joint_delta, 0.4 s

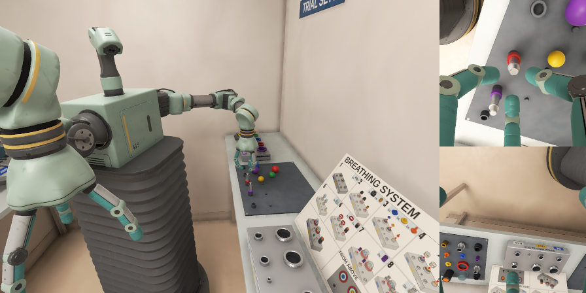R joints 5 121 3 110 -91 105 76, 330 -463 336, 0 0 -100, 0 100 0, 142, tips 0 -82 147, 71 41 147, -71 41 147. L joints 81 54 -88 118 -131 107 104, 428 257 95, 0 0 -100, 27 96 0, 33, tips 0 25 146, 21 -12 146, -21 -13 147. Torso joints 365. Base. Camera 617 -632 583, -31 87 -39, 95 31 -5

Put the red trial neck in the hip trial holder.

L445492491477471453512501t500500500i500500500m500500500 B500500500
